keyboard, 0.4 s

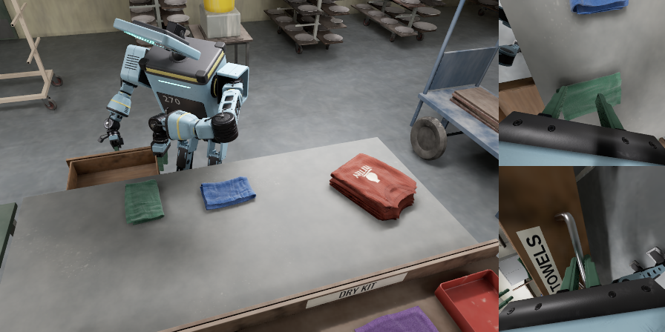R -741 1311 1547, 27 57 -77, -17 82 55, 12. L -367 1037 1175, -2 98 -21, -9 -21 -97, 54. Base. Camera 2004, 2 66 75, 100 -3 0

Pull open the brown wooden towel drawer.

R> a4 w12 x6
